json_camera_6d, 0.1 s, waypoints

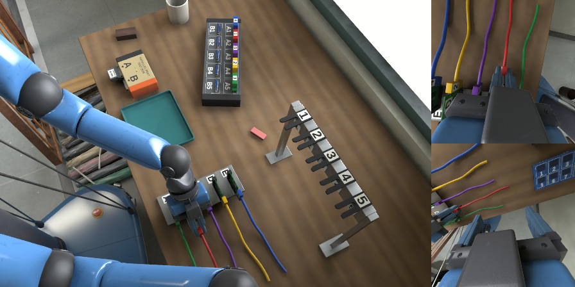R 29 320 717, 1 45 89, 29 85 -44, 94. L -43 218 929, 22 80 56, -90 38 -19, 9. Base. Camera 966, -1 -45 -89
{"right": {"position": [0.029, 0.320, 0.717], "rotation": [0.958, -0.261, 0.120, 0.287, 0.852, -0.438], "gripper": 0.094}, "left": {"position": [-0.043, 0.218, 0.929], "rotation": [0.368, 0.468, -0.803, -0.903, 0.385, -0.189], "gripper": 0.009}, "base": [0.000, 0.000, 0.000]}

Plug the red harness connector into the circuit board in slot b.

{"right": {"position": [0.029, 0.320, 0.717], "rotation": [0.958, -0.261, 0.120, 0.287, 0.852, -0.438], "gripper": 0.094}, "left": {"position": [-0.051, 0.201, 0.937], "rotation": [0.368, 0.468, -0.803, -0.903, 0.385, -0.189], "gripper": 0.000}, "base": [0.000, 0.000, 0.000]}
